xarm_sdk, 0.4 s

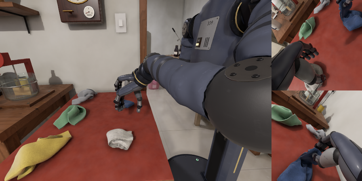R 508 -175 888, 36 -9 -93, 90 -21 37, 0, tips 16 43 121, 21 59 125, 4 58 124, -12 55 121, -27 57 110. L 437 71 903, 0 0 -100, -91 42 0, 60, tips 15 -9 124, 21 -84 125, 4 -84 125, -12 -85 122, -28 -87 109. Base. Camera 417 548 1161, -1 -94 -35, -100 2 -3
right.set_servo_cartesian([507.8, -175.1, 888.0, 158.2, 0.2, 76.6])
right.set_gripper_position(2)
right.move_thumb(15.7, 43.3, 121.4)
right.move_index(21.3, 59.4, 124.5)
right.move_middle(4.0, 57.6, 124.4)
right.move_ring(-12.1, 54.7, 121.4)
right.move_little(-27.2, 56.9, 109.5)
left.set_servo_cartesian([436.7, 71.0, 903.1, 180.0, 0.3, -114.9])
left.set_gripper_position(527)
left.move_thumb(14.7, -9.3, 124.3)
left.move_index(21.3, -83.8, 125.1)
left.move_middle(3.7, -83.9, 125.3)
left.move_ring(-12.5, -84.7, 122.0)
left.move_little(-28.0, -86.7, 109.3)
base.move(0.0, 0.0, 0.0)

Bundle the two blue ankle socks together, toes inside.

right.set_servo_cartesian([482.1, -166.8, 871.1, 151.8, 0.3, 70.9])
right.set_gripper_position(0)
right.move_thumb(16.5, 48.3, 119.6)
right.move_index(20.9, 53.8, 122.7)
right.move_middle(4.1, 56.8, 123.3)
right.move_little(-27.0, 56.9, 109.5)
left.set_servo_cartesian([436.7, 70.6, 902.9, 180.0, 0.3, -114.9])
left.set_gripper_position(531)
left.move_thumb(14.8, -9.9, 124.3)
left.move_index(21.2, -83.8, 125.1)
left.move_middle(3.8, -84.1, 125.3)
left.move_ring(-12.4, -84.3, 122.0)
left.move_little(-27.9, -86.7, 109.3)
